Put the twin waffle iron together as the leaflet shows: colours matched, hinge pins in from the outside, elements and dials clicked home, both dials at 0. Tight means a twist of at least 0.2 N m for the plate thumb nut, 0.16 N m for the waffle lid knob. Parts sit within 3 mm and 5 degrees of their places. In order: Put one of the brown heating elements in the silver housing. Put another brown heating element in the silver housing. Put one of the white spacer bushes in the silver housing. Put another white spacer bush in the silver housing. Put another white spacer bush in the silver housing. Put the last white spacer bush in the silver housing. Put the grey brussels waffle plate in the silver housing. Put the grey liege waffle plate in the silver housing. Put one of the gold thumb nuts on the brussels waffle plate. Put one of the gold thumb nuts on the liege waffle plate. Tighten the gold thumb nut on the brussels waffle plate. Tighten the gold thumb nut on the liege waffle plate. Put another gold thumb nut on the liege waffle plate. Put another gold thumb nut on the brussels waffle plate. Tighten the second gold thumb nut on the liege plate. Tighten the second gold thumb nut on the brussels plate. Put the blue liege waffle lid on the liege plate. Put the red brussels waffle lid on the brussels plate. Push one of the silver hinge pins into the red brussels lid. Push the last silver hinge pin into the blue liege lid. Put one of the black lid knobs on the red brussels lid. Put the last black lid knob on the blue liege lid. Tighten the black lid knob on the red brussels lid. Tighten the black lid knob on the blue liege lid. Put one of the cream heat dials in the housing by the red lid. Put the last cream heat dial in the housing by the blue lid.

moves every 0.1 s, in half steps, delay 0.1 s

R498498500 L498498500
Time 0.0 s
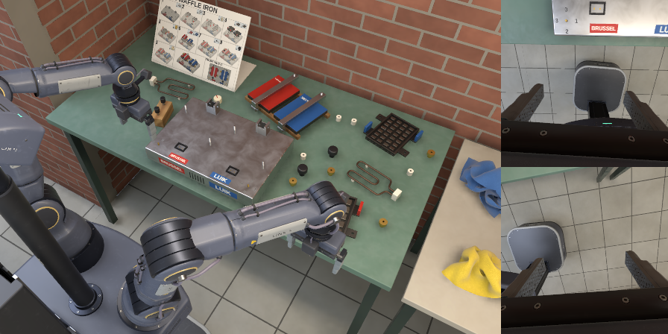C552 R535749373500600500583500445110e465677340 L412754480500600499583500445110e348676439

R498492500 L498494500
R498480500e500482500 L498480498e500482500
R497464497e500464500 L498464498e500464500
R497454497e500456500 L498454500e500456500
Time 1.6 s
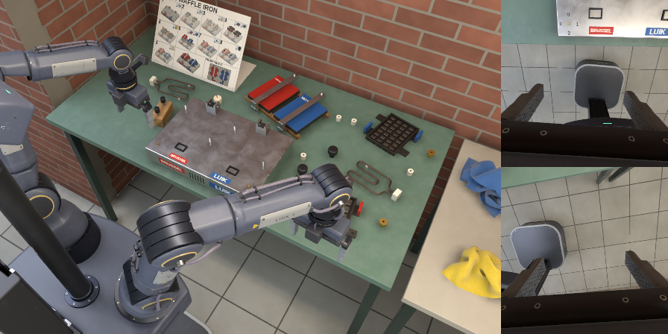C552 R538737377500600500584500445110e470665344 L414742483500600500584500445110e351664443

B547491508
B555490510
B560489511
B564488511
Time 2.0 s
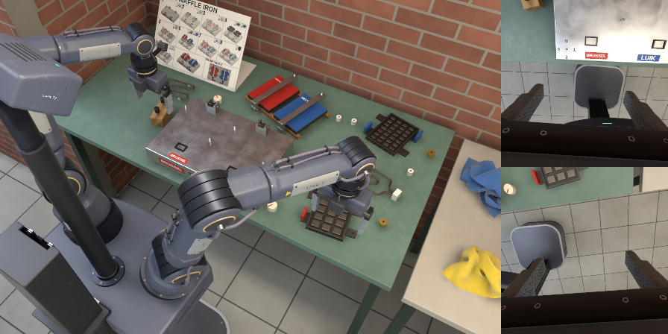C552 R555737398500600500585500448110e487665363 L427742501500600500585500448110e365664458

B562488510
B560488510
B555489510
L497498497 B548491509
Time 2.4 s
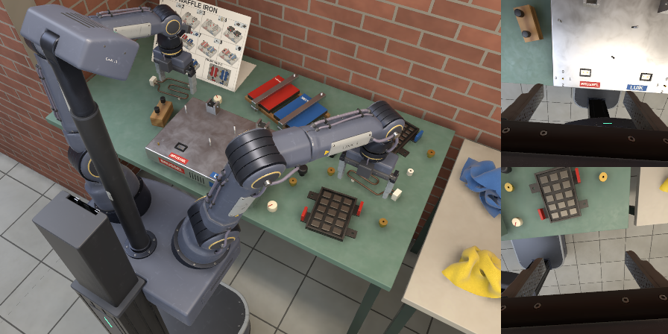C552 R572737422500600500587500450110e505665385 L442742521500600499587500450110e381664476

B537493507
B525495504
B512497502
hold
